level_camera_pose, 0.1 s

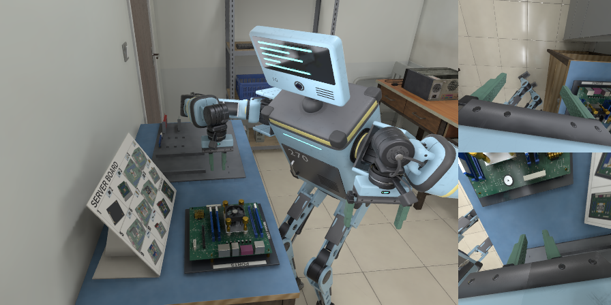R -47 614 1015, 0 100 0, -99 0 -11, 32. L 347 526 603, 1 100 0, -100 1 8, 110. Base. Camera 751, 0 48 88, 100 1 0
R488654504500600500401500489032 L587632401501600500400501508110 B500500500

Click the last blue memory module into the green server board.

R480654515500600501401500489032
